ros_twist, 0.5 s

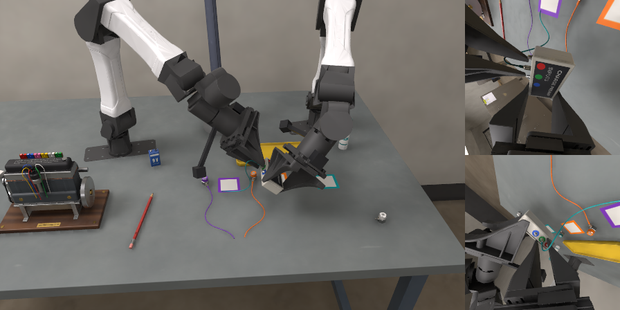R 352 24 117, 16 75 -64, -62 -43 -65, 17. L 399 48 95, 23 -66 -72, 16 75 -64, 43. Camera 1023 -174 656, -79 16 -59, 21 98 -1

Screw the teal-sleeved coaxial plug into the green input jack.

right_twist: {linear: {x: -0.017, y: -0.090, z: 0.080}, angular: {x: 0.09, y: 0.45, z: -0.38}}
right_gripper: {position: 0.030}
left_twist: {linear: {x: 0.000, y: 0.000, z: 0.000}, angular: {x: 0.00, y: 0.00, z: 0.00}}
left_gripper: {position: 0.033}
